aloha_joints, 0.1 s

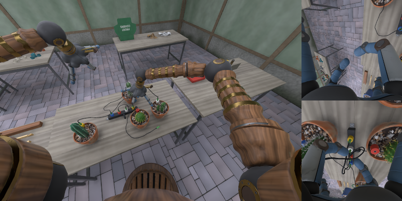R joints 12 90 -107 90 86 -59 -81, 678 147 210, 9 23 -97, -94 34 -1, 26, tips 0 -24 164, 146 0 158, 0 22 163, -144 0 159. L joints 77 100 -79 121 71 -79 114, 700 448 518, 56 18 -81, -29 -87 -39, 25, tips 0 22 163, 144 0 159, 0 -23 163, -140 0 163. Torso joints 447. Base. Camera 114 6 886, 63 2 -77, 3 -100 0
[1.337, 1.737, -1.371, 2.110, 1.246, -1.380, 1.982, 0.13, 0.000, 0.022, 0.163, 0.144, 0.000, 0.159, 0.000, -0.023, 0.163, -0.140, 0.000, 0.163, 0.215, 1.562, -1.868, 1.577, 1.507, -1.028, -1.406, 0.13, 0.000, -0.024, 0.164, 0.146, 0.000, 0.158, 0.000, 0.022, 0.163, -0.144, 0.000, 0.159, 0.447, 0.000, 0.000, 0.000]

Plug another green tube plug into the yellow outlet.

[1.337, 1.737, -1.372, 2.110, 1.246, -1.380, 1.981, 0.13, 0.000, 0.022, 0.163, 0.146, 0.000, 0.157, 0.000, -0.023, 0.163, -0.145, 0.000, 0.158, 0.221, 1.567, -1.860, 1.583, 1.516, -1.037, -1.410, 0.13, 0.000, -0.024, 0.163, 0.147, 0.000, 0.157, 0.000, 0.023, 0.162, -0.146, 0.000, 0.158, 0.447, 0.000, 0.000, 0.000]
